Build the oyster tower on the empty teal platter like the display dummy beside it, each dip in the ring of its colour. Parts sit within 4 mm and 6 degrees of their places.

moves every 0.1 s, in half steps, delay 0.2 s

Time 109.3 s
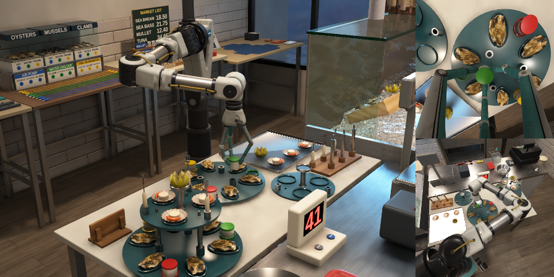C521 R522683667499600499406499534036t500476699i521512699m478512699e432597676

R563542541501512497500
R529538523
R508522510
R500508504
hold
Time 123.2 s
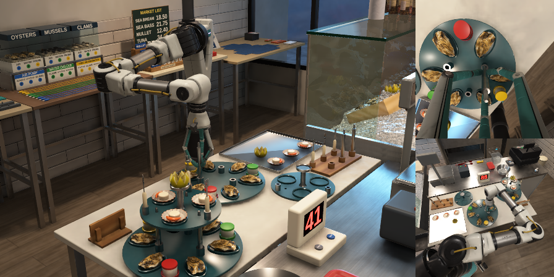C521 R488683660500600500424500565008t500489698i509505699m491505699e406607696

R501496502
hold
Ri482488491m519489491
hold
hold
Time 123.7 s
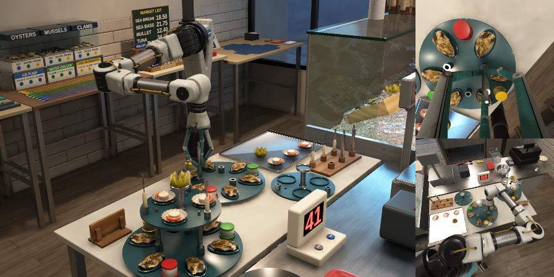C521 R488683660500600500424500565008t500489698i509505699m491505699e406607696

hold
R499488503
R499482503
R499482503
R501488502
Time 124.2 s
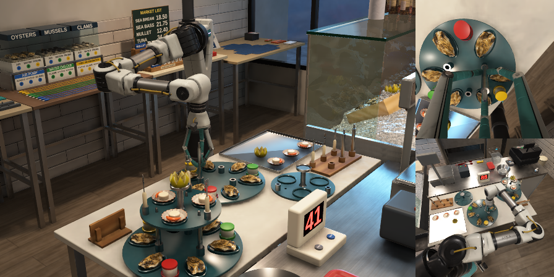C521 R488682660500600500424500565008t500488698i509505699m492505699e406607696

hold
hold
hold
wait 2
Ri481490492
hold
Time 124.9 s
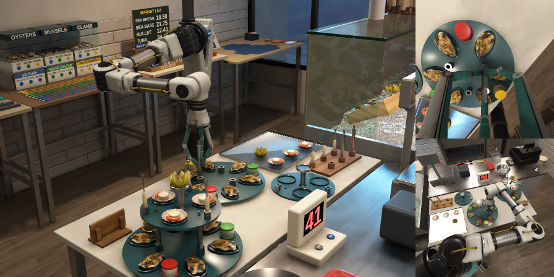C521 R488681660500600500424500565008t500488698i509505699m492505699e406606696

R503496503
hold
hold
hold
R502498504
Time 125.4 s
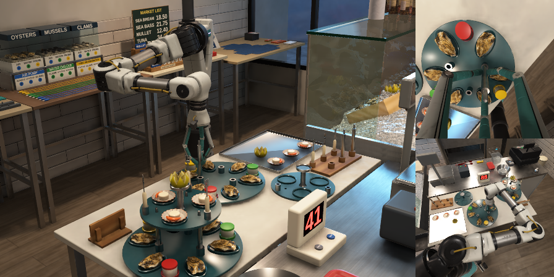C521 R488681660500600500424500565008t500488698i509505699m491505699e406606695

R500500504
R500504506
R500504506
R500504504
R500504504
R501504502
R501504502
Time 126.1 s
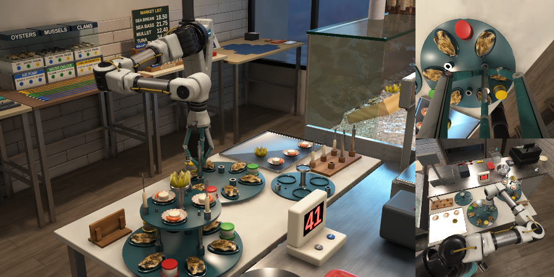C521 R488682660500600500424500565008t500488698i509505699m491505699e406606695

R501502502
R501502502
R501504502
R501496502
R501496502i482489492
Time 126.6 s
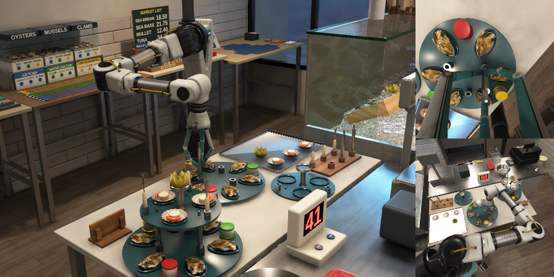C521 R488683660500600500424500565008t500488698i509505699m491505699e406606695

hold
hold
hold
hold
R501488502
R501480502
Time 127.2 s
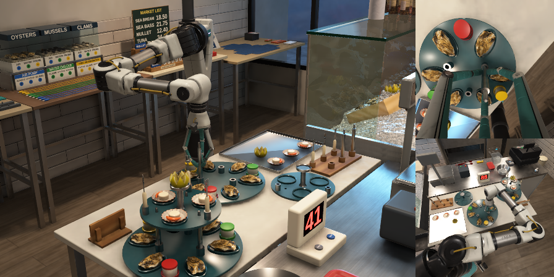C521 R488683660500600500424500565008t500488698i509505699m492504699e406606695

hold
R500488504
hold
hold
hold
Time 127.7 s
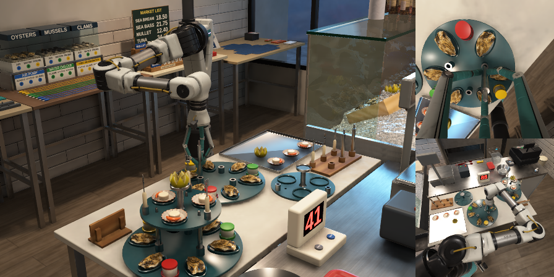C521 R488681660500600500424500565008t500488698i509505699m492504699e406606695

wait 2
R501498502
R500500500
R500504500
R500504500
R501504502
R501504502
hold
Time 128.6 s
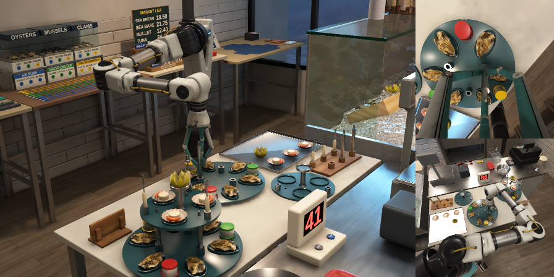C521 R488682660500600500424500565008t500488698i509505699m492504699e406606695

R499504503
hold
R500504504
R502506504
R501496502
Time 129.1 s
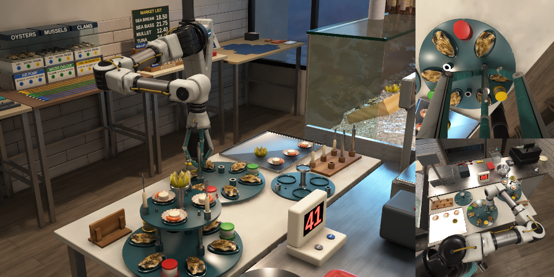C521 R488683660500600500424500565008t500488698i509505699m492504699e406605695

hold
hold
hold
hold
hold
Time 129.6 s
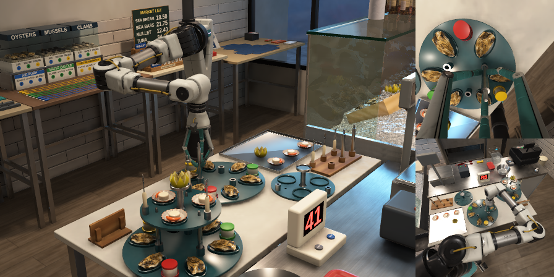C521 R488683660500600500424500565008t500488698i509505699m492505699e406605695

R502488504502500499500
R502482504
R501482502
R501488502
hold
hold
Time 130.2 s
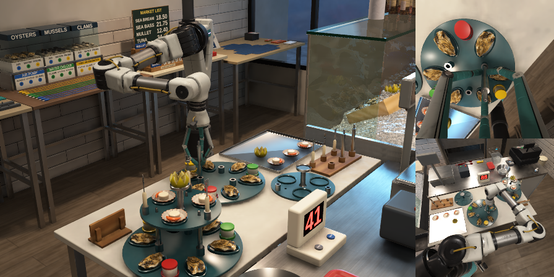C521 R488681660500600501424500565008t500488698i509505699m492505699e405605695

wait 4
R503500501
R503504501
R503504501
R502504504
R502502504
R502504504
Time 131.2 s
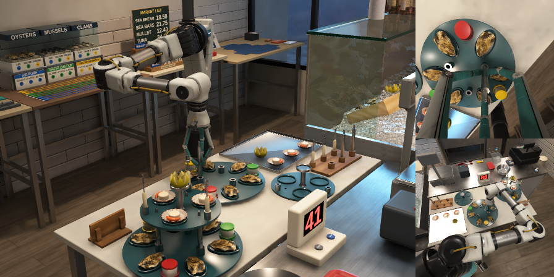C521 R488682660500600501424500565008t500488698i509505699m492505699e406605695

hold
R501504502
R501504502
R499506503
R501496502
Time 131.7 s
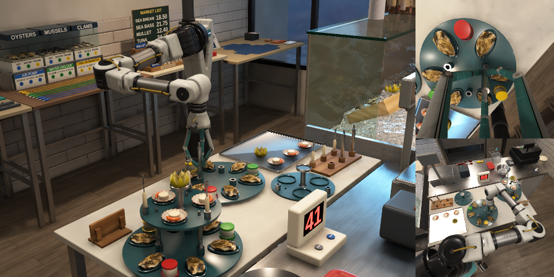C521 R488683660500600501424500565008t500488698i509505699m492505699e406605695

hold
R501496502
hold
hold
hold
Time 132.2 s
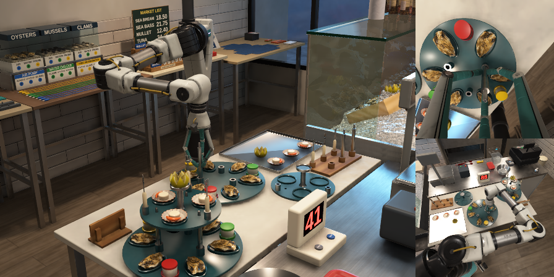C521 R488683660500600501424500565008t500488698i509505699m492504699e406604695

R499488503
R499482503499500503500
R502482504
R502488504
hold
hold
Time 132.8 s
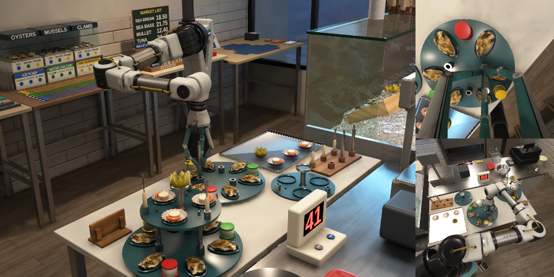C521 R488681660499600500424499565008t500488698i509505699m492504699e406604694

R501496502
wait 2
R500498504
R499500507
R497504508
R498504505
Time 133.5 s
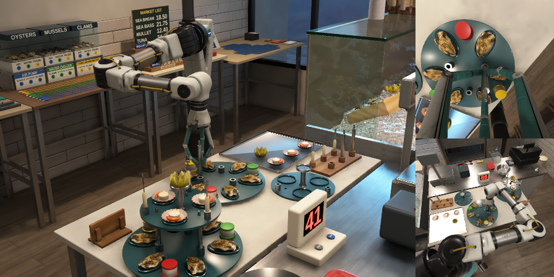C521 R488681660499600500424499565008t500488698i509505699m492504699e406604694

R500504504
R501502502
R501502502
R501502502
R502504504
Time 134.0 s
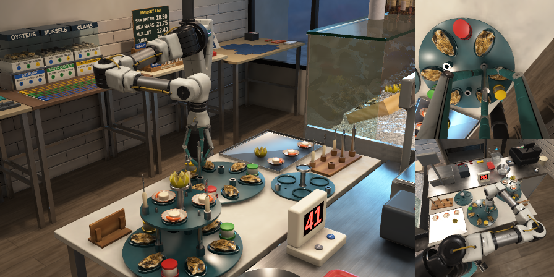C521 R488682660499600500424499565008t500488698i509505699m492504699e406604695

R502504504
R502506504
R501508502
R501510502
R501510502e499512503
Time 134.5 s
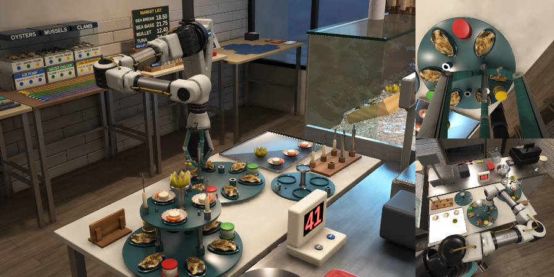C521 R488684660499600500424499565008t500488698i509505699m492504699e406604695

R501510502e499512503
R501510502e500506500
R499512503t501512497e500502500
R500512504
R502508504
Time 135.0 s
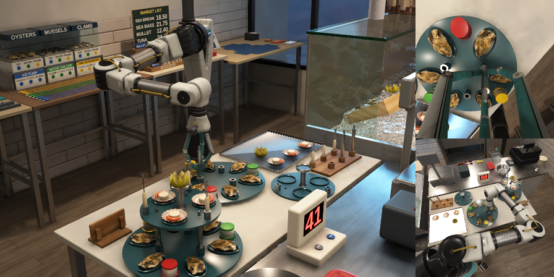C521 R488686660499600500424499565008t500488698i509505699m492504699e406605695

hold
R501500502
hold
hold
hold
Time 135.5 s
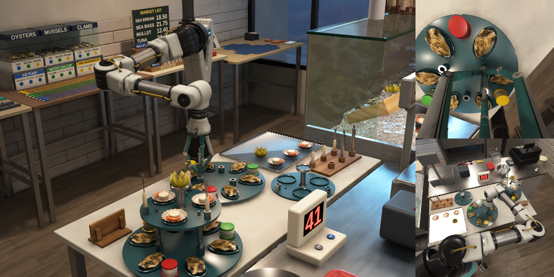C521 R488689660499600500424499565008t500488699i509505699m492504699e406605695

Rt500506498i491495496m509495496
R502494504t500499500i500500501m500500501
R502492504i501500500m499500500
R502488504t500499500i501501500m499501500
R501476502t500498500i501501499m499501499
R501458502t500497500i502501500m498501500
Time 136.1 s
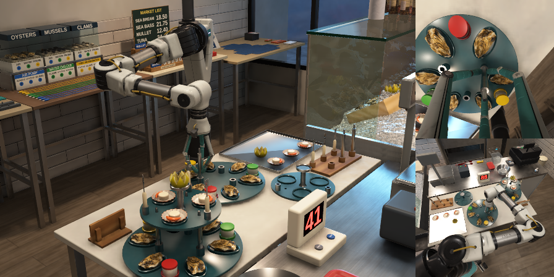C521 R488688660499600500424499565012t500486699i511505700m490505700e406605695

R499426503t500492500i507504500m491505500e498494501
R502394504t500494500i507504500m492505500e497492499
R507370506e505490491
R521362509t500499500i502502500e517472478
R560394520e544460454
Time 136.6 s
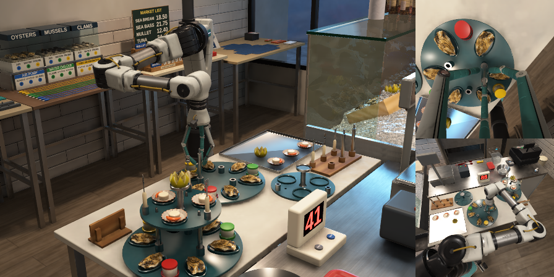C521 R488678660499600500424499565028t500479699i517509699m483510699e406604695

R604434533
R637472543
R651490546500500500500
R652496548
R652498548
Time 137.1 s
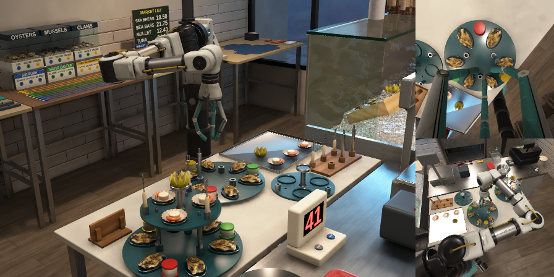C521 R502658665499600500424499565031t500478699i519511699m481511699e417596685

R650498548
R650498548
R650498548
R650498548
R648498549
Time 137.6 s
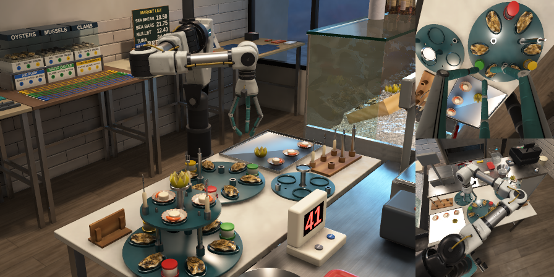C521 R534658674499600500424499565031t500478699i519511699m481511699e446589670

R648498549e650478496
R648498549e645478505
R648496549e645480516
R647498547e647488526
R648498549e647492537
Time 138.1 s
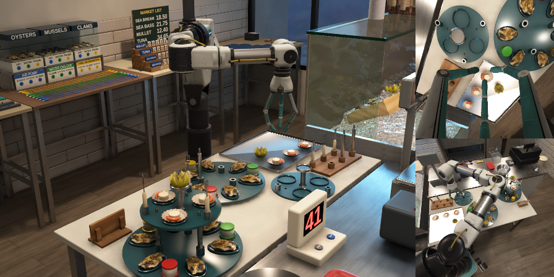C521 R566658684499600500424499565031t500478699i519511699m481511699e480584667

R648498549e645494546
R648498549
R647496547
R645498548
R636504546
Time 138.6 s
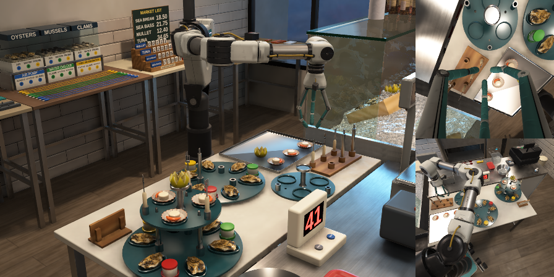C521 R598658694499600500424499565031t500478699i519511699m481511699e512581675

R623510542
R589522532
R556528520
R524522510
hold
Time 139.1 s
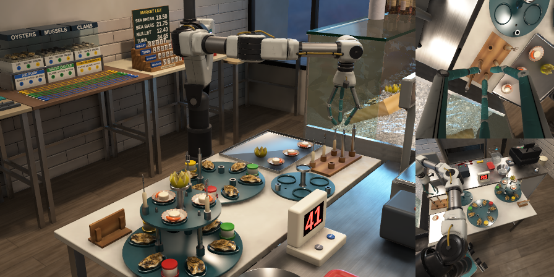C521 R627660703499600501424499565031t500478699i519511699m481511699e538583692

R499502503
hold
R499498503
hold
hold
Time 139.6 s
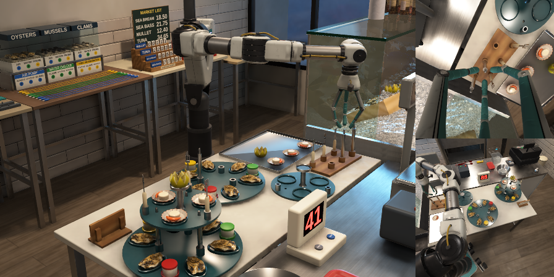C521 R630664703500600500424500565031t500478699i519511699m481511699e541585695

hold
hold
R497496503
R495496504
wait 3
R496512502t500502500i499499500m501499500
R494532502t500503499i495497499m505497499
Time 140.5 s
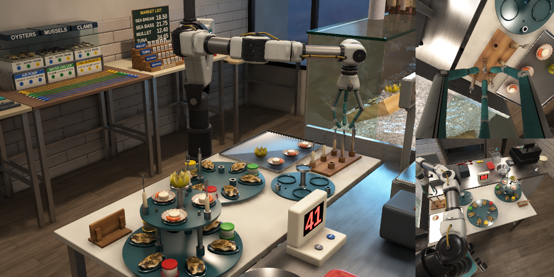C521 R630663703500600500424500565031t500478699i519511699m481511699e541585695

R494562502t500501500i499499500m501500500
R496582502t500504499i495497498m505497498
R497596503t500500501i501501501m498501501
R497596503i502501501
R497580503
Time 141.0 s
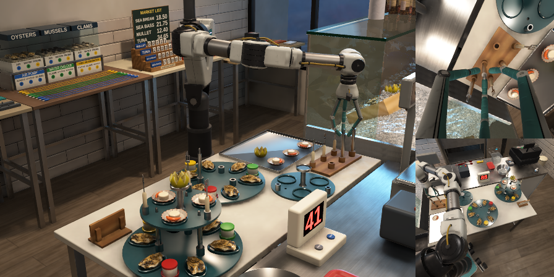C521 R629674703499600500424499565022t500482699i515508698m485508698e541589695

R497560503
R497534503
hold
hold
hold
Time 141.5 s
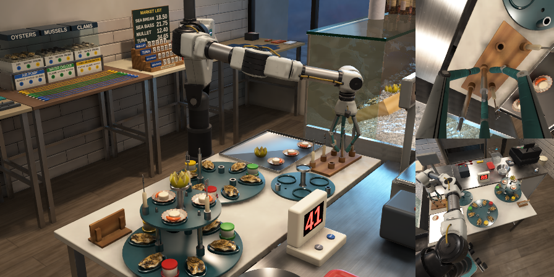C521 R629689703499600500424499565028t500480700i517510699m482510700e542597696

hold
R502498504t500502499i499499499m502499499
Rt500506498i493496498m508496497
R502496504t500502500i499499500m502499500
Rt500502500i497499500m503499500
R499496503t500507498i491495497m509495497
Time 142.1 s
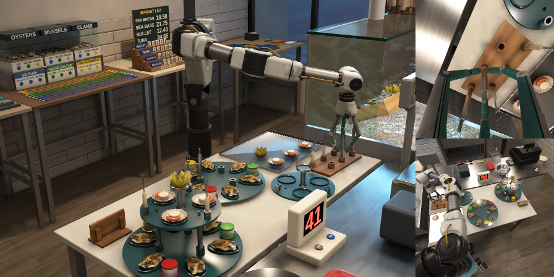C521 R629689703500600500424500565018t500484698i514508698m487507698e542598696

Rt500499501i501501501m499501501
hold
Ri505503502m494503502
Rt500499500i502501500m498501500
Rt500505500i496498500m504497500
